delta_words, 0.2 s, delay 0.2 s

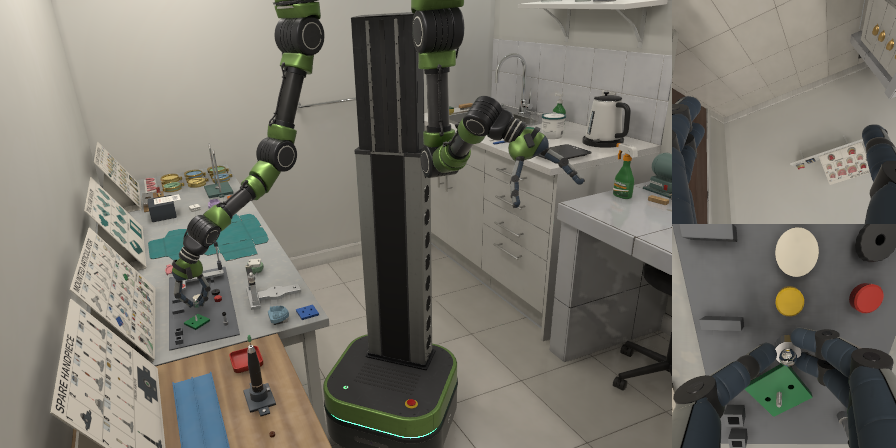R -508 863 1459, 2 100 1, 92 -2 39, 13, tips 0 -15 145, 12 14 146, -12 16 146. L 455 475 1200, 24 79 -56, 95 -31 -2, 126, tips 0 75 145, 12 -74 147, -12 -74 147. Base. Camera 1705, -3 40 92, 100 8 0

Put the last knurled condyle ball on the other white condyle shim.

R right 62 up 79 near 37 ccw 10 close 13t500507497i500493498m500493498 L right 1 away 1i500500500m500500500 B500500500
